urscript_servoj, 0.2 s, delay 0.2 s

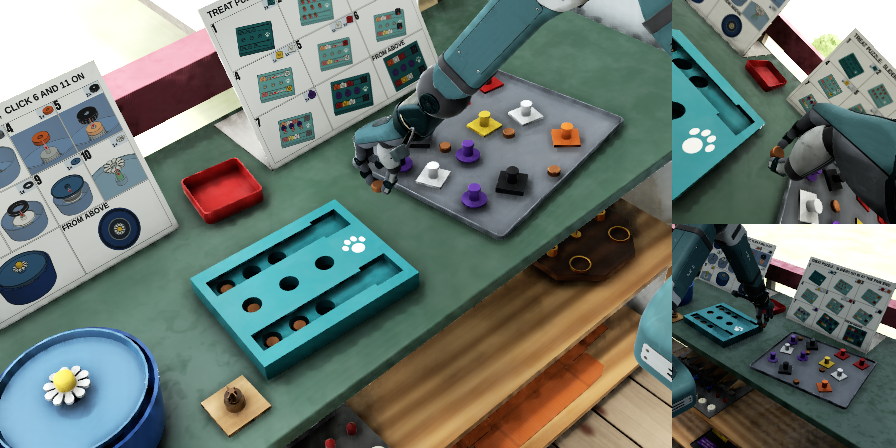R joints -16 42 103 -2 6, 636 186 896, -1 6 -100, 98 20 0, 8, tips 15 30 124, 15 63 125, 6 44 71. Torso joints 663. Camera -222 764 1785, 63 -36 -68, -57 -82 -9
servoj([-0.2820, 0.7381, 1.7935, -0.0365, 0.1055])
rq_move(233)
set_thumb([0.015, 0.030, 0.124])
set_index([0.015, 0.063, 0.125])
set_middle([0.006, 0.044, 0.071])
set_torso([0.663])

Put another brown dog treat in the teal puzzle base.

servoj([-0.4549, 0.7693, 1.7323, -0.0092, 0.1129])
rq_move(242)
set_thumb([0.015, 0.033, 0.123])
set_index([0.015, 0.060, 0.125])
